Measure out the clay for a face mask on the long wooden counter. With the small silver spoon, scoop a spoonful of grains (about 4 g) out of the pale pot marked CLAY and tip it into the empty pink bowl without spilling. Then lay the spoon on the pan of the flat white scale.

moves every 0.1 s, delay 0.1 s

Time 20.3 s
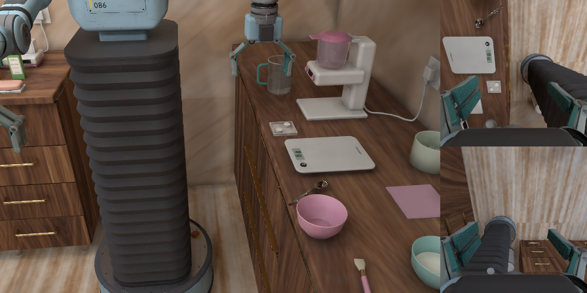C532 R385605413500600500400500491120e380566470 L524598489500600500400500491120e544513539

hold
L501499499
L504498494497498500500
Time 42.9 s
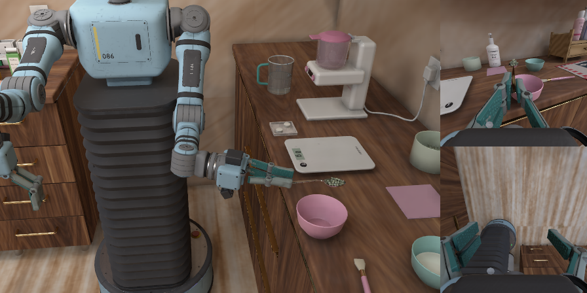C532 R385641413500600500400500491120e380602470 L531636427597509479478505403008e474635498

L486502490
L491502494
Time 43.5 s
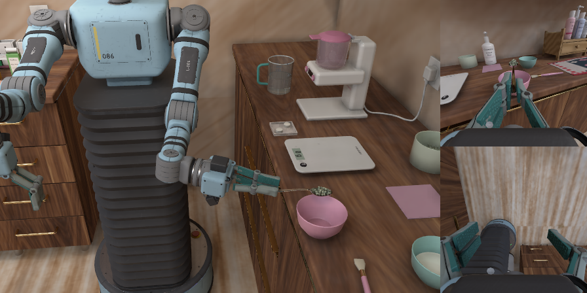C532 R385641413500600500400500491120e380602470 L526637423597510478477505403008e471632496

hold
hold
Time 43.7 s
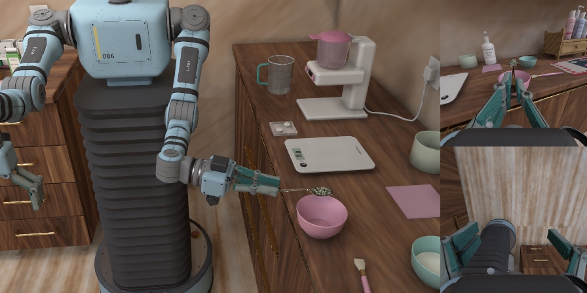C532 R385641413500600500400500491120e380602470 L526637423597510478477505403008e472632496

hold
L500500501502500502500
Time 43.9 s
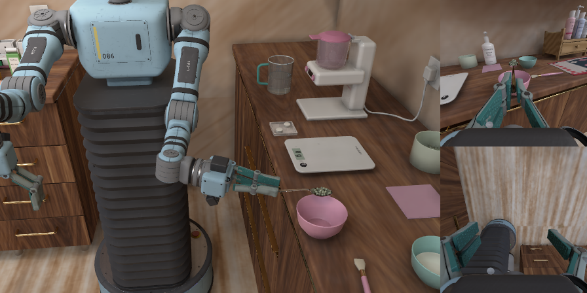C532 R385641413500600500400500491120e380602470 L526637423597510478477505403008e472631496

L501502502504500504500
L502504503507501507500
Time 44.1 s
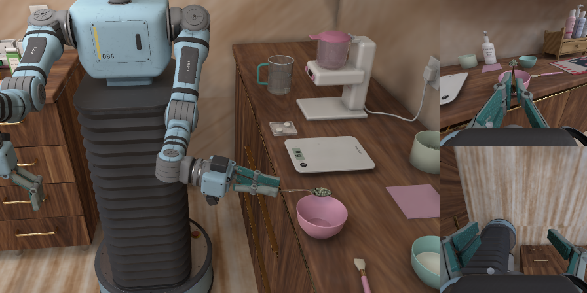C532 R385641413500600500400500491120e380602470 L526637423597513478477506403008e472632496

L502505504510502509500
L503504505514503510500
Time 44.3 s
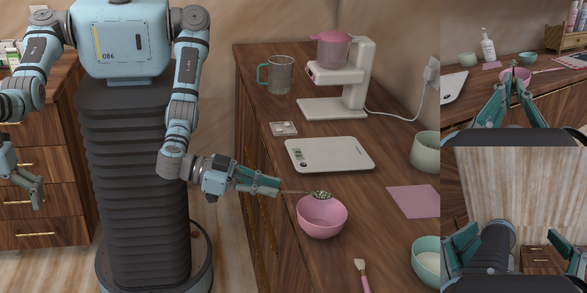C532 R385641413500600500400500491120e380602470 L526638423595520478475511404008e472632496

L504502505518505510500
L504499504523509508500
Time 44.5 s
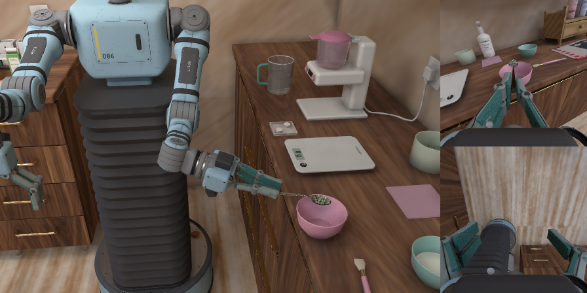C532 R385641413500600500400500491120e380602470 L527639425593530478471520406008e473633496

L505497503527511506500
L506495503529513505500
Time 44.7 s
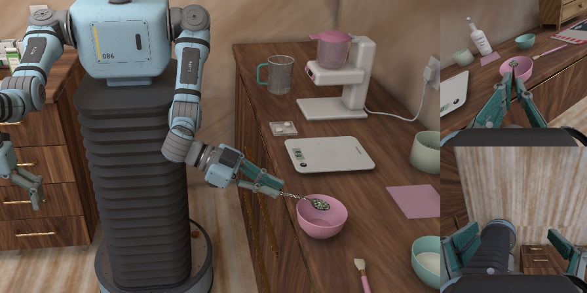C532 R385641413500600500400500491120e380602470 L528639425590537477465531412008e474633496

L505495503529514504500
L505495503530515502500
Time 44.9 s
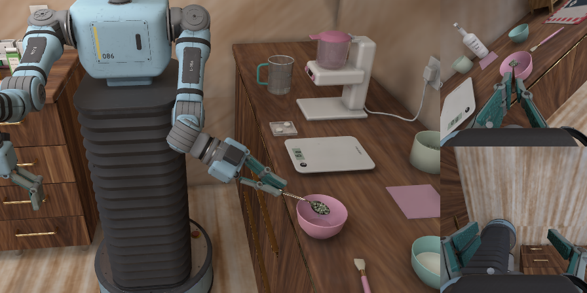C532 R385641413500600500400500491120e380602470 L529638426585548478452552429008e478631495

L504495502531516500500
L504495501531518496500
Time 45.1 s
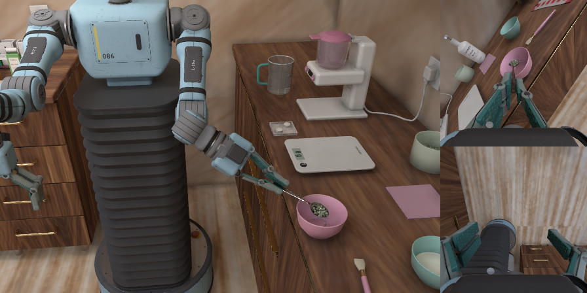C532 R385641413500600500400500491120e380602470 L530637426582554480444566449008e480629493

L503496501531520494500
L503495501531521493500
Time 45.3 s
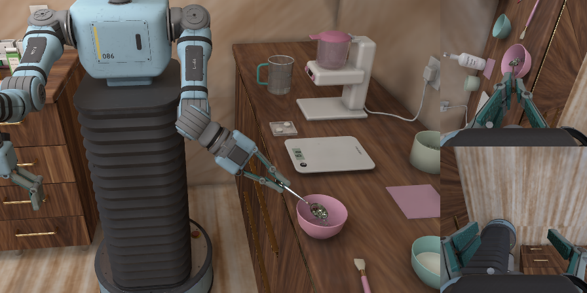C532 R385641413500600500400500491120e380602470 L531636427581556481441575469008e481628492

L503495501531522493500
L503496500530521493500
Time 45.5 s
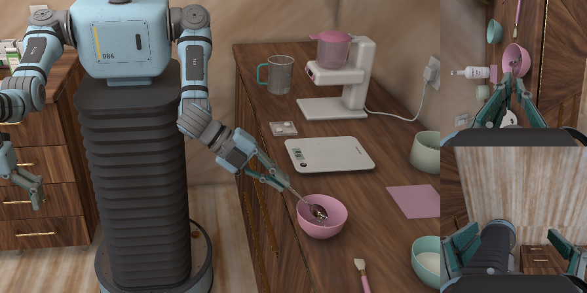C532 R385641413500600500400500491120e380602470 L532635427581556481442582496008e481628492

L503497500527518493500
L502498500519513495500
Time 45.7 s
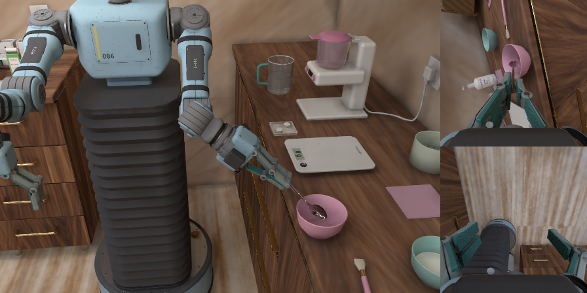C532 R385641413500600500400500491120e380602470 L532634427581556481449582525008e482628492

L501499501512509497500
hold
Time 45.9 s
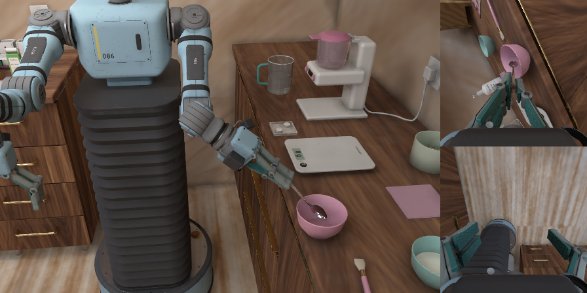C532 R385641413500600500400500491120e380602470 L533634427581556481455579542008e482627492

L500500500501501500500
hold
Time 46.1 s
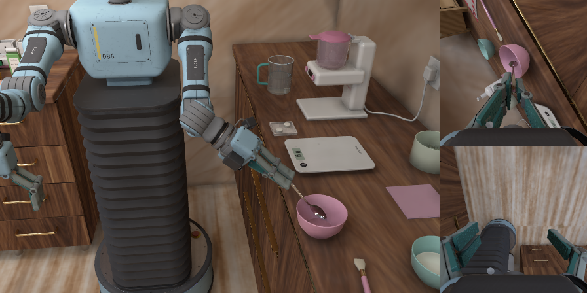C532 R385641413500600500400500491120e380602470 L533634427581556481458577548008e482627492

hold
L499497501496497500500
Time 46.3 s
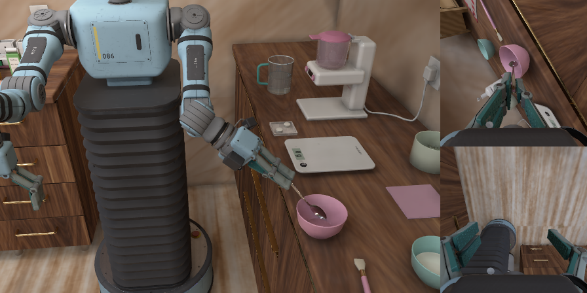C532 R385641413500600500400500491120e380602470 L533634427581556481458577548008e482627492

L499494502491494501500
L499491503484490502500
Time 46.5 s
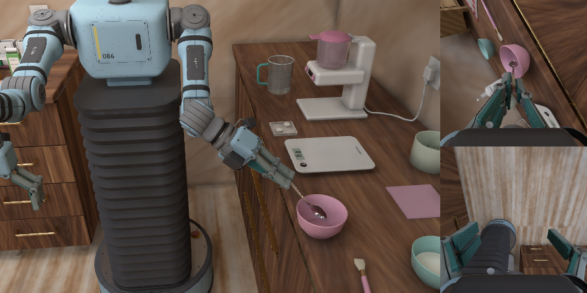C532 R385641413500600500400500491120e380602470 L533633427581556481457578545008e482627492

L499488504477485502500
L502487509471481501500
